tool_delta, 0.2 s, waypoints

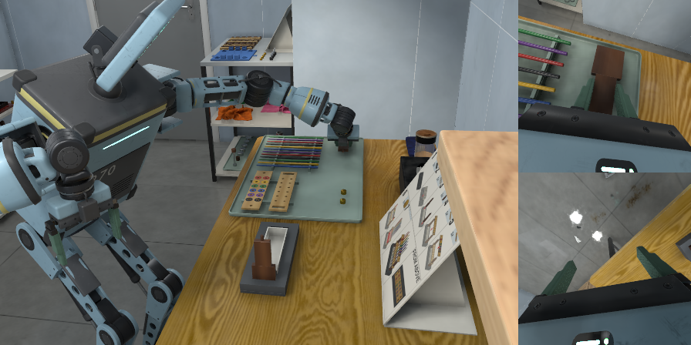R -371 571 853, 0 100 0, 71 0 70, 110. L 280 769 1760, 13 72 69, 98 -1 -18, 37. Base. Camera 804, -2 45 90, 100 5 0

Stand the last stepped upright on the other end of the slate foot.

R500500500 L507494462500493500463 B500500500
